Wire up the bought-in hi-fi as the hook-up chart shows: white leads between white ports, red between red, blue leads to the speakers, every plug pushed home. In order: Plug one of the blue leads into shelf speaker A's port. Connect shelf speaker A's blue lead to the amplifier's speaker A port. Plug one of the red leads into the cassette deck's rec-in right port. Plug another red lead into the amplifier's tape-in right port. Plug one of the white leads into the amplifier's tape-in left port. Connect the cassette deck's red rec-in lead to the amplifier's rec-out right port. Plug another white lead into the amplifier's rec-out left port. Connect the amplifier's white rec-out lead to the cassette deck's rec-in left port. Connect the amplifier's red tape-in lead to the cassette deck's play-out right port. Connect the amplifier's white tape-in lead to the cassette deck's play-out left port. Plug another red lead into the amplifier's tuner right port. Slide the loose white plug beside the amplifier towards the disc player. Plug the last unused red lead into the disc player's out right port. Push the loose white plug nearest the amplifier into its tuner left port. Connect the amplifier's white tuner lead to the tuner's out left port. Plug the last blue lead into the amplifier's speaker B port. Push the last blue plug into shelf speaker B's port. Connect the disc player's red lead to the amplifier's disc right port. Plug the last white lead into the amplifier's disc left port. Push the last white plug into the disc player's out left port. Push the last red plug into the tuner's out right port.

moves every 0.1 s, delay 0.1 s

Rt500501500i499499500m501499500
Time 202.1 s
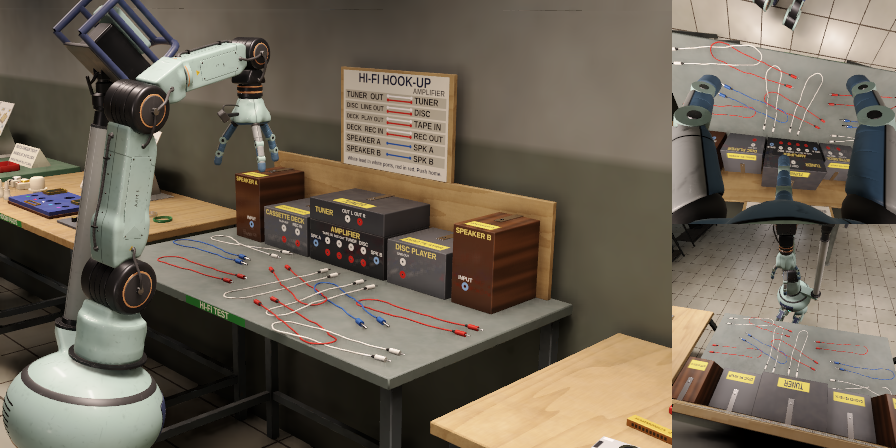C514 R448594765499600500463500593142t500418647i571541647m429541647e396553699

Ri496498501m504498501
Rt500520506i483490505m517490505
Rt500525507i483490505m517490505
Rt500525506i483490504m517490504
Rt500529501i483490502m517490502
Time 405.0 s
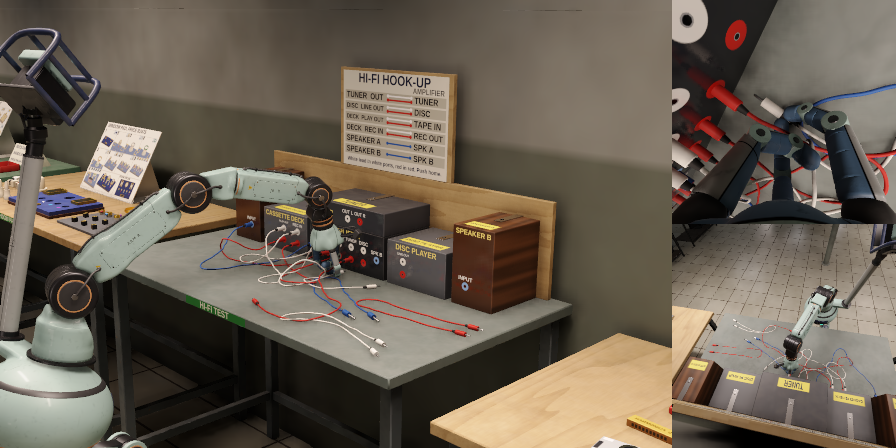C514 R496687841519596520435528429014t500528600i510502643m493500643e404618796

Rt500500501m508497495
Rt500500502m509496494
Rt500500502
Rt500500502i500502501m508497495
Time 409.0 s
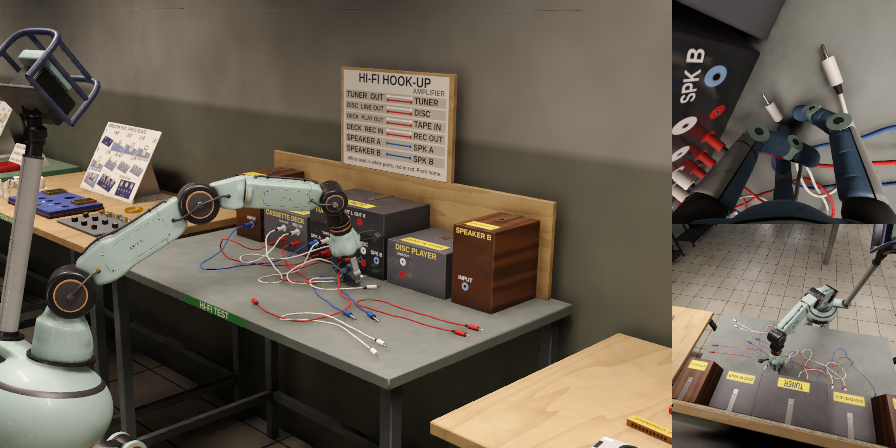C514 R511684825525593526434536434028t500529603i512511645m482510648e411624788

R495493502499500501500i503499501m508504499
R487489506498500502500i504499502m505503498
R480486511497500502500m498498498
R475485511497500502500m495496500
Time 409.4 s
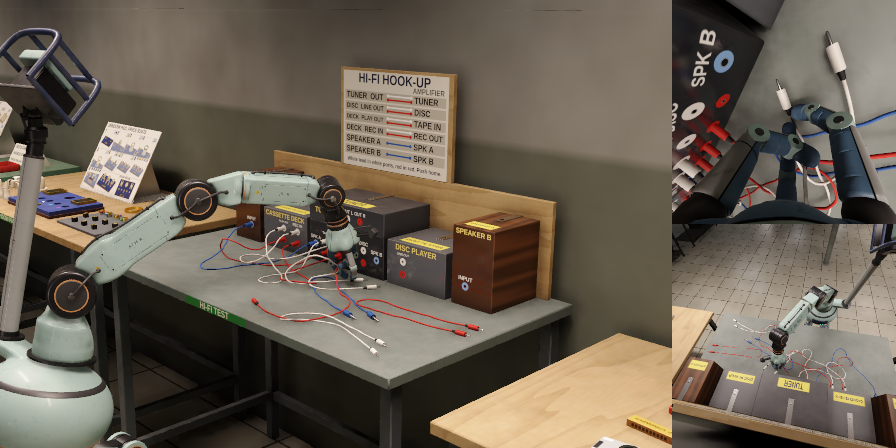C514 R506680828523595523434533433027t500529602i516509646m489513646e408620790

R473483508
R475479499501500499500m496498501
R477477492503499498500
R483481490502499498500
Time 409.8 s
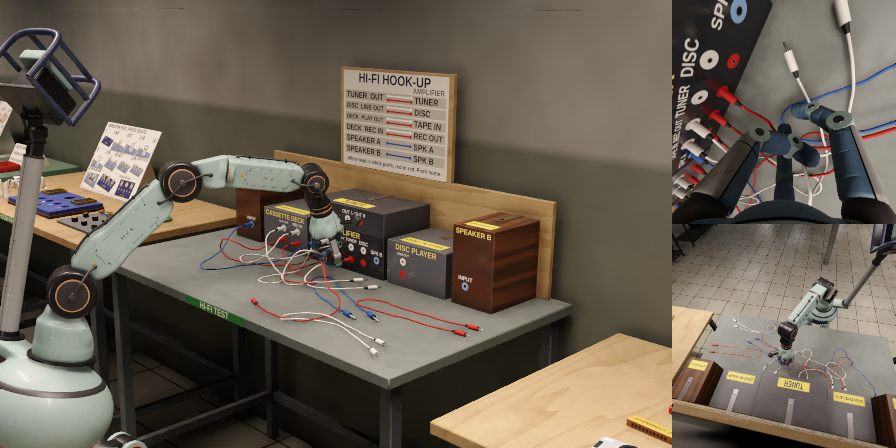C514 R495672828524594524434534433028t500529603i516509647m484509647e397607788

R490487493501500499500
R496494497
R499498499
hold
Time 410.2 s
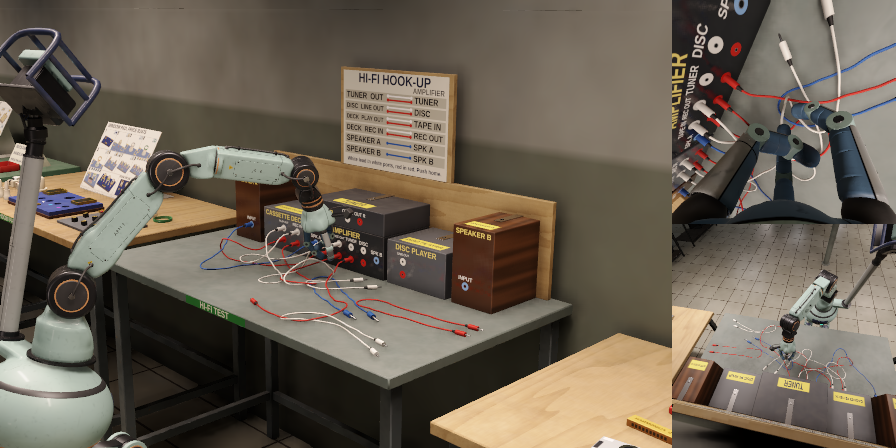C514 R492668826525594525435535433028t500529602i516509647m483509647e393603787

hold
hold
hold
hold
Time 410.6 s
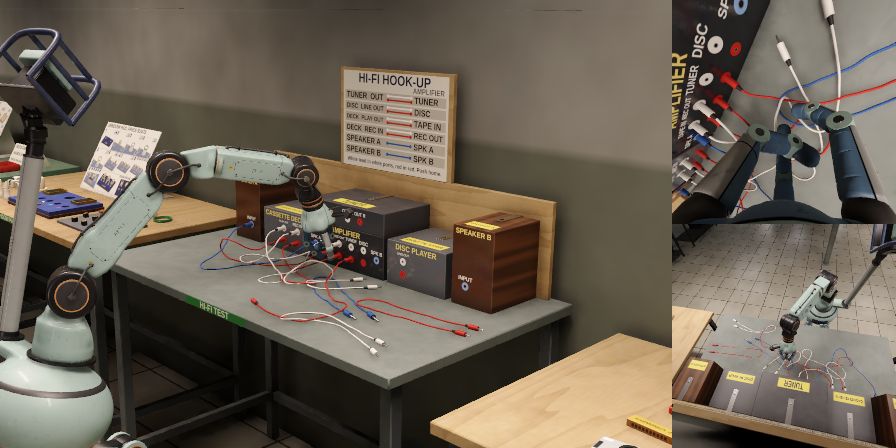C514 R492668826525594525434535433028t500529602i516509647m483509647e393603787

B500498500
B500496500
B500493500
B500491500
B500488500
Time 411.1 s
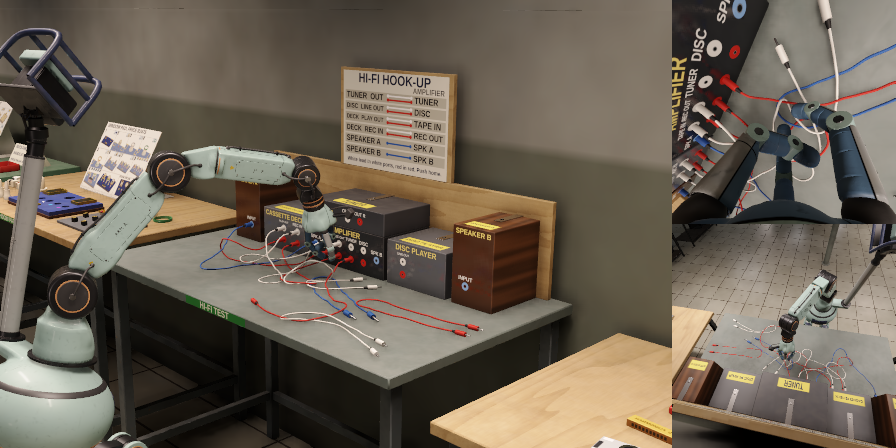C514 R493668825525594525435535433028t500529603i516509647m483509647e395603785

B500486500
B500483500
B500481500
B500478500
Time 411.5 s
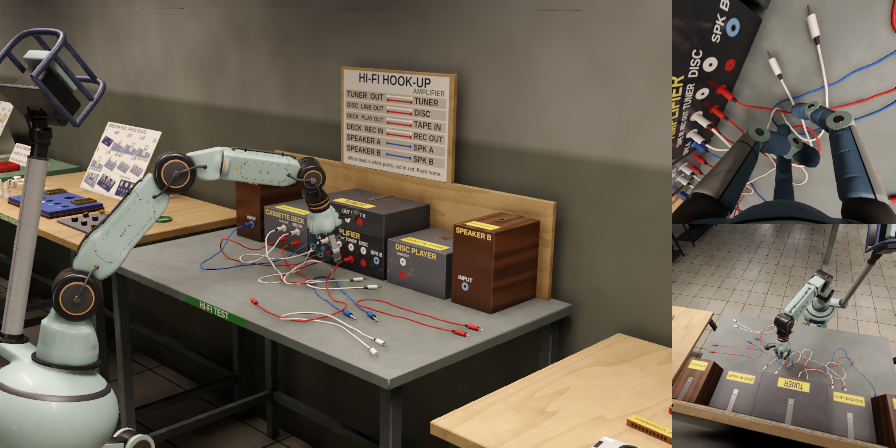C514 R498668820525594525435535433028t500529602i516509647m483509647e400603780

B500476500
B500474500
B500473500
B500471500
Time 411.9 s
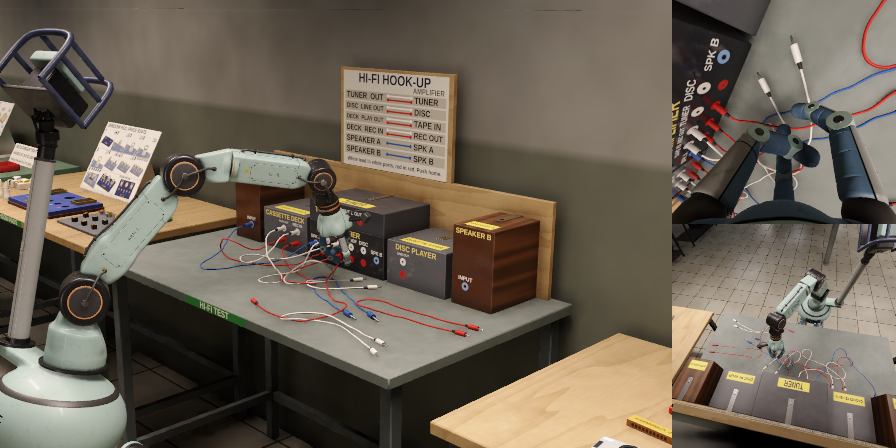C514 R505668812525594525435535433028t500529603i516509647m483509647e407603772

B500469500
B500467499
B500466499
B500465500
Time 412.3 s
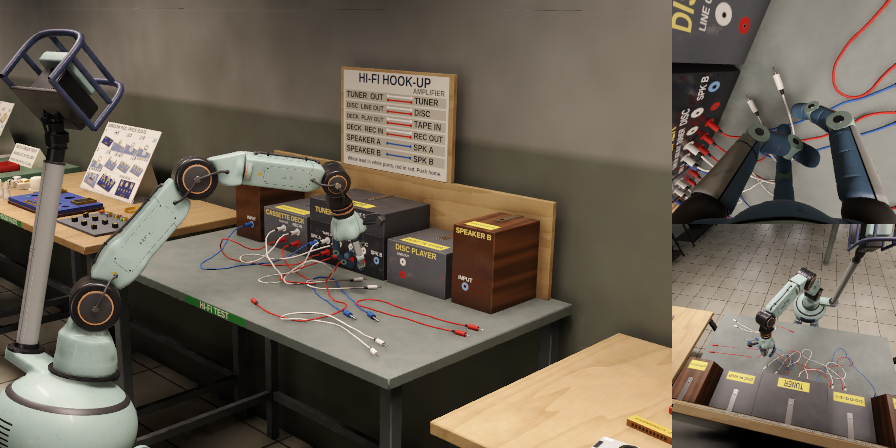C514 R515668802525594525434535433028t500529602i516509647m483509647e417603761

B500463500
B500462500
B500462500
B500461500
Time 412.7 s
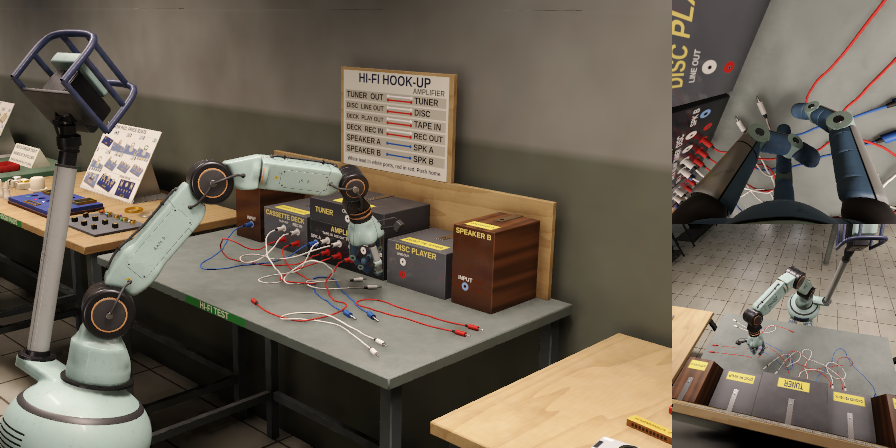C514 R526668790525594525434535433028t500529603i516509647m483509647e428603749

B500461500
B500460500
B500460500
B500461500
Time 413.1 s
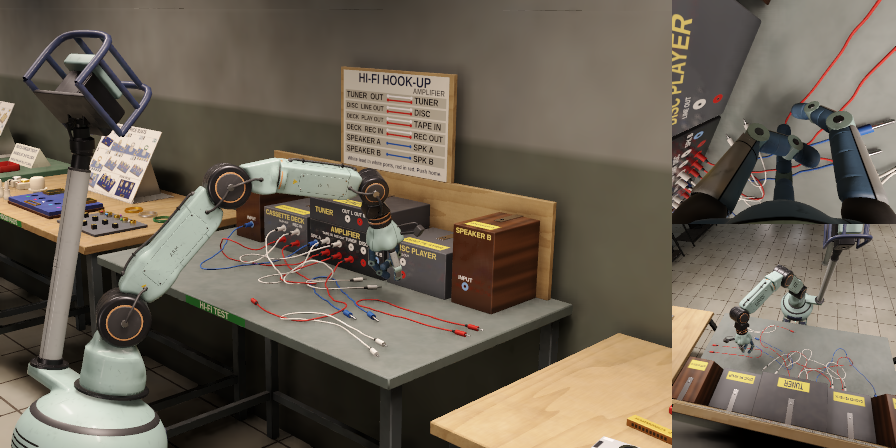C514 R538668777525594525434535433028t500529602i516509647m483509647e440603736

B500461500
B500461500
B500461500
B500462500
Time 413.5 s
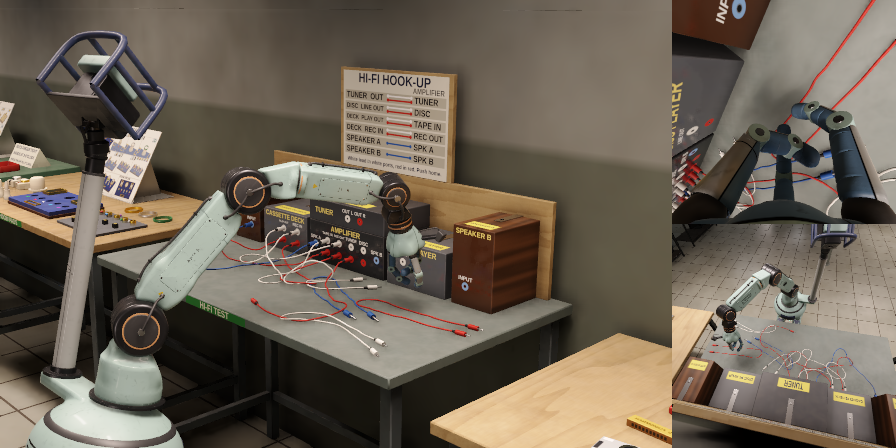C514 R549668764525594525434535433028t500529602i516509647m483509647e452603724

B500463499
B500464499
B500466500
B500467500
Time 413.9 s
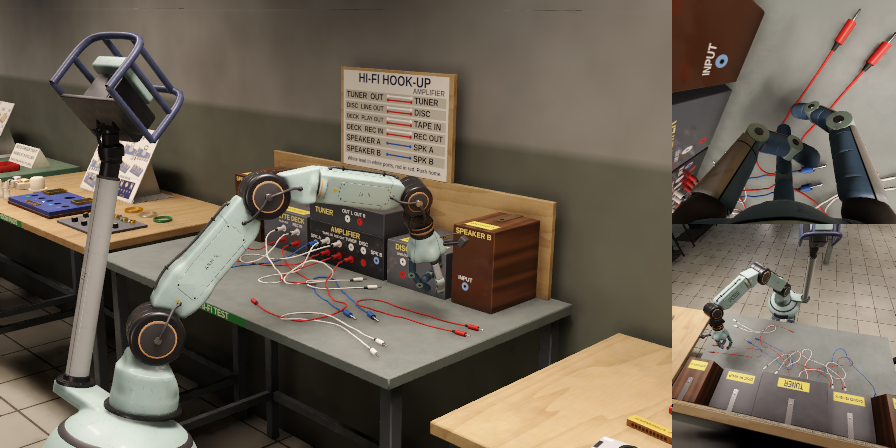C514 R561668752525594525434535433028t500529603i516509647m483509647e463603712

B500469500
B501470500
B501472500
B500474500
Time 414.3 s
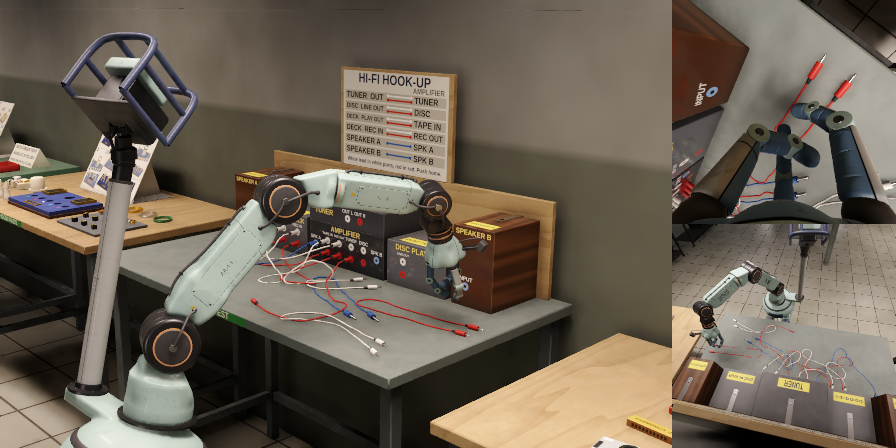C514 R570668742525594525434535433028t500529602i516509647m483509647e472603703

B499477500
B500479500
B500480500
B500483500
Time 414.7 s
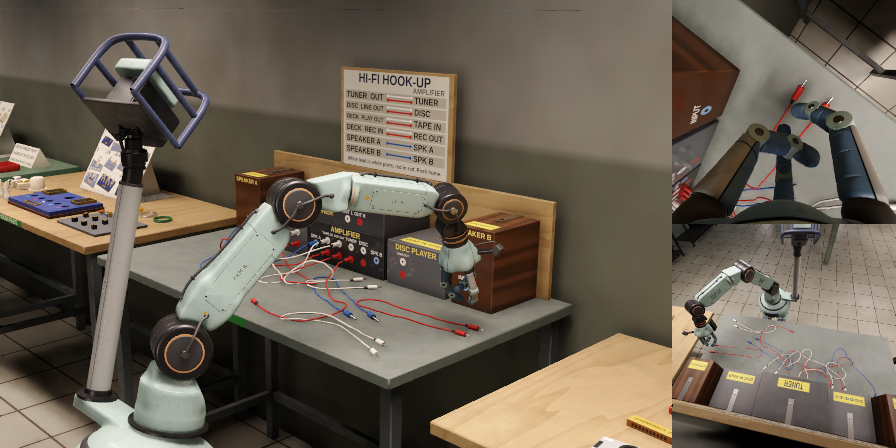C514 R577668735525594525434535433028t500529603i516509647m483509647e478603695

B500485500
B500488500
B500490500
B500493500
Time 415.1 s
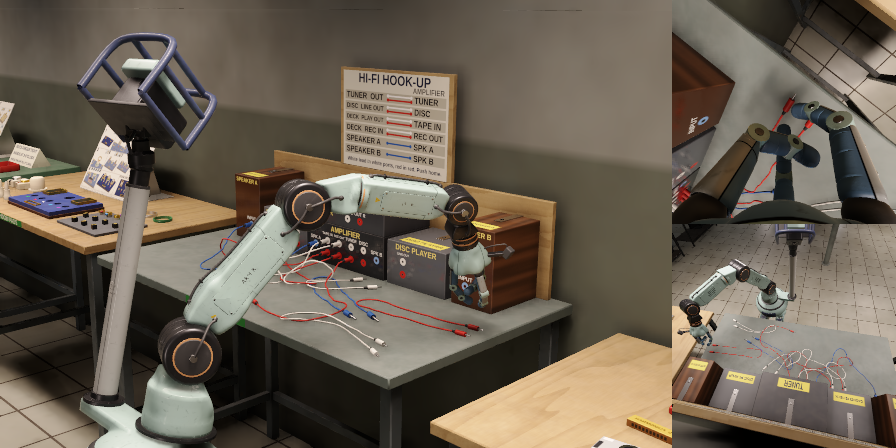C514 R581668730525594525434535433028t500529602i516509647m483509647e482603691

B500495500
hold
hold
hold
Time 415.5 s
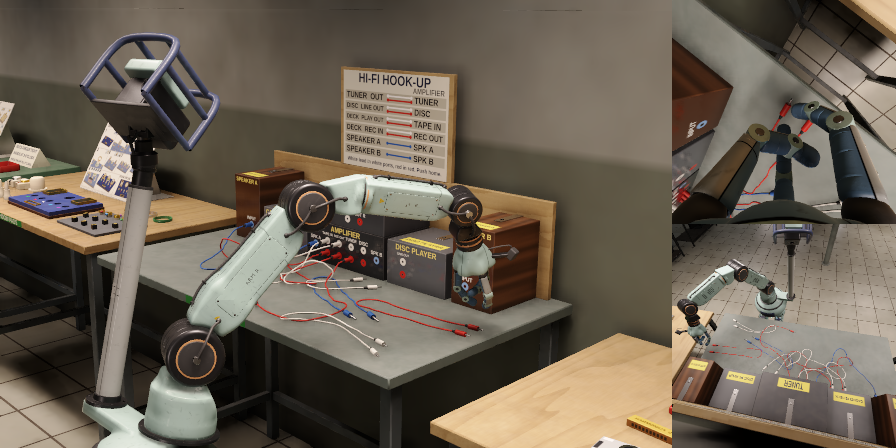C514 R582668729525594525434535433028t500529603i516509647m483509647e483603690

hold
hold
R498500499499495501500
R496501499498489502500
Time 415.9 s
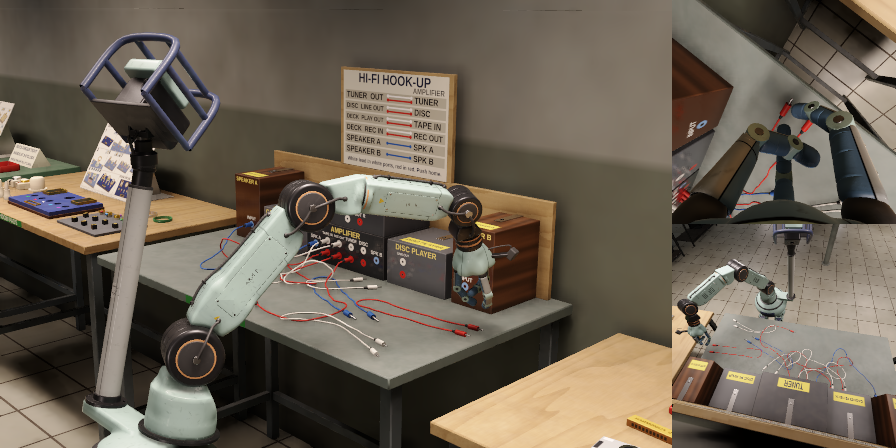C514 R582668729524594525435535433028t500529602i516509647m483509647e483603690

R493502498495480503500
R489502496493472504500
R488502496492467504500
R487502496491465504500
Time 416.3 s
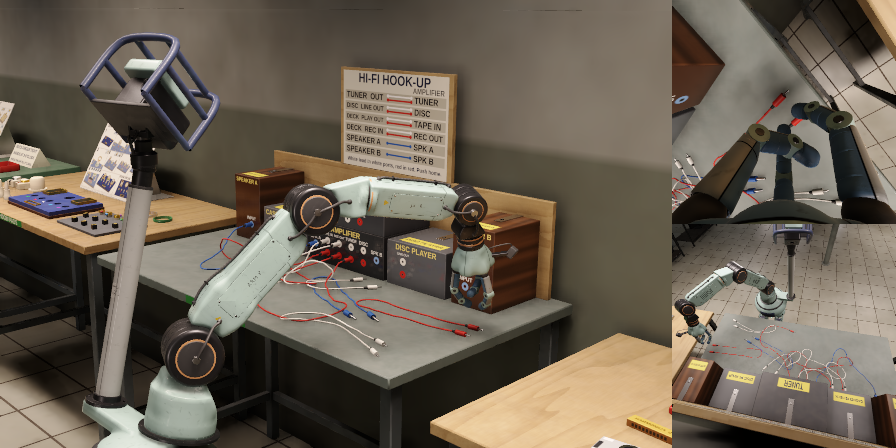C514 R578669728512596524460526412028t500529602i516509647m483509647e487607691

R487503497491465503500
R487503497492465501500
R487503497493465500500
R487502497494464499500
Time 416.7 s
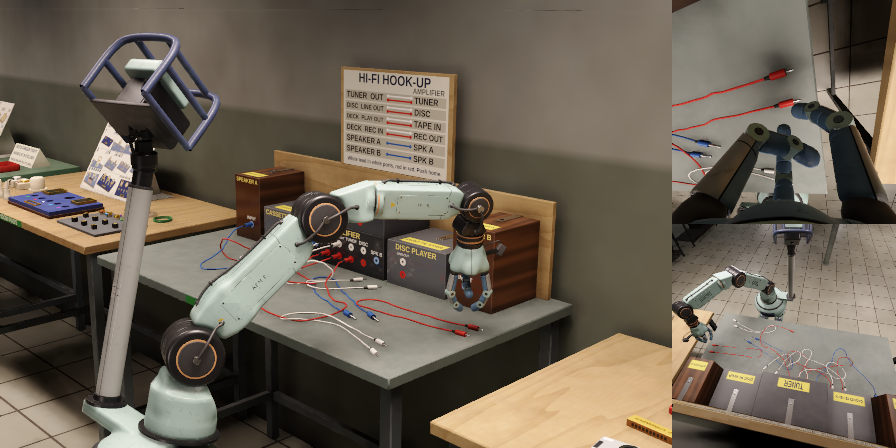C514 R572670726499599514511514402028t500529603i516509647m483509647e489609693

R488502498495464499500
R488502498495464498500
R490503498496464498500
R490502499497464498500
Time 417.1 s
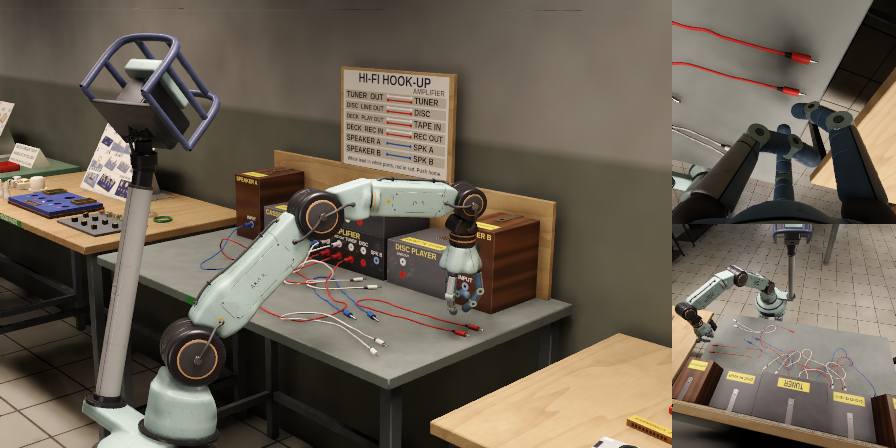C514 R566671725497600505562506421028t500529602i516509647m483509647e486607694

R491502499499464499500
R492502499499464500500
R494502499500463500500
R495502500500464501500
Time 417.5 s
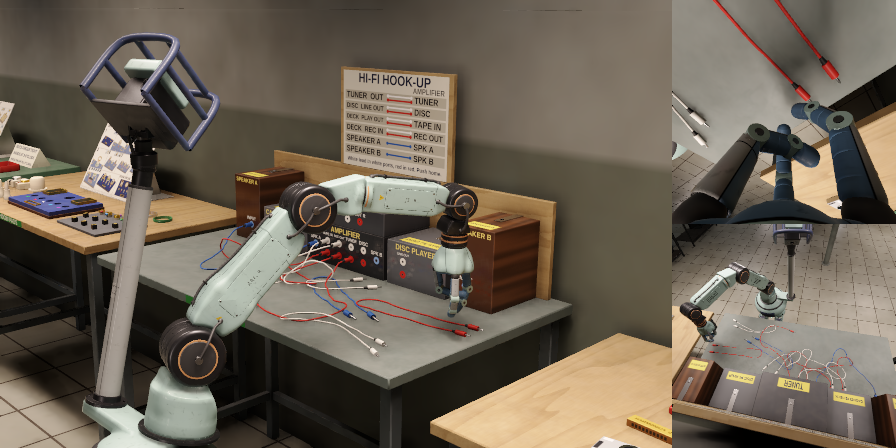C514 R563672724497600501594503465028t500529603i516509647m483509647e483604694

R496502501500464503500
R497502503499463504500
R499503504499463505500
R500502505498464505500
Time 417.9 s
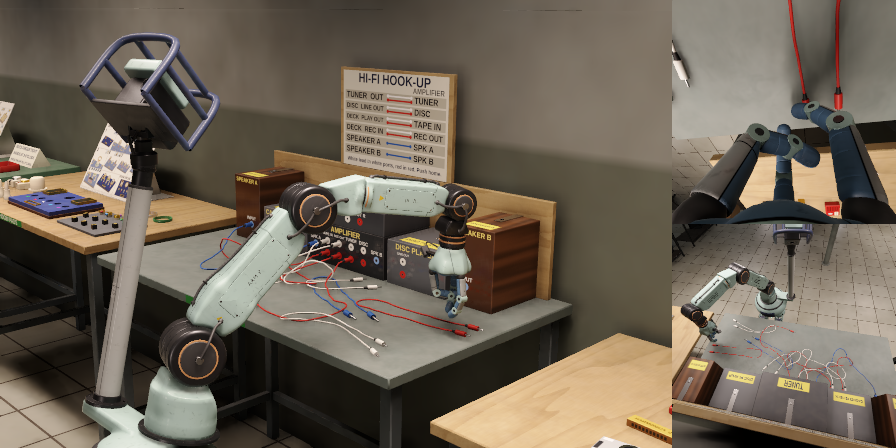C514 R561673725493600498598507520028t500529602i516509647m483509647e485607696

R501502506497465506500
R502502507496465507500
R503503509494464507500
R504503510493465506500
